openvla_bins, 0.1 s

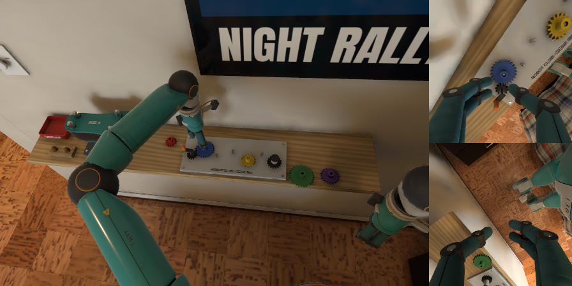R 358 191 646, 8 51 86, -60 71 -37, 27, tips 0 -22 145, 12 22 147, -12 22 147. L -50 -14 870, 10 53 84, 43 74 -52, 26, tips 0 22 145, 12 -21 146, -12 -21 146. Camera 1663, -11 -52 -85

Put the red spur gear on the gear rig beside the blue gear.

128 128 128 128 128 128 55 128 128 128 128 128 128 128 128 128 115 123 130 128 128 130 54 128 128 128 128 128 128 128 128 128
